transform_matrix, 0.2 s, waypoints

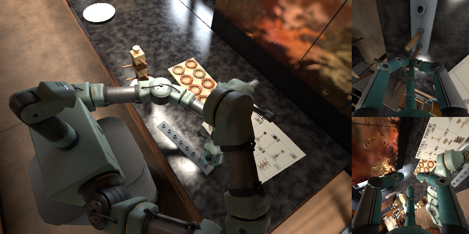R 520 -168 1427, 68 37 -64, -73 23 -64, 33, tips 0 -25 146, 21 12 147, -21 13 147. L 455 -223 996, -31 -28 -91, 68 60 -42, 6, tips 0 10 145, 10 -6 146, -10 -5 145. Base. Camera 174 -362 1888, 27 42 -87, 84 -54 1
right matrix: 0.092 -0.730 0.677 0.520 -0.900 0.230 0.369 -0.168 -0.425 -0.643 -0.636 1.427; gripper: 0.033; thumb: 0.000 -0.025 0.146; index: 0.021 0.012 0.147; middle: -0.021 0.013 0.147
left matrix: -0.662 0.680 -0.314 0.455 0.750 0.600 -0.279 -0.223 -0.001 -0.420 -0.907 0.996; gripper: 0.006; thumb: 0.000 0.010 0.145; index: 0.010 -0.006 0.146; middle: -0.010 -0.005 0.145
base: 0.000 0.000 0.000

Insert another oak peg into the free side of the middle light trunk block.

right matrix: 0.090 -0.732 0.675 0.520 -0.902 0.228 0.368 -0.168 -0.423 -0.642 -0.640 1.427; middle: -0.022 0.012 0.146
left matrix: -0.663 0.678 -0.319 0.454 0.749 0.602 -0.276 -0.222 0.005 -0.422 -0.907 1.026; gripper: 0.000; thumb: 0.000 0.000 0.140; index: -0.004 0.002 0.137; middle: 0.003 0.002 0.137
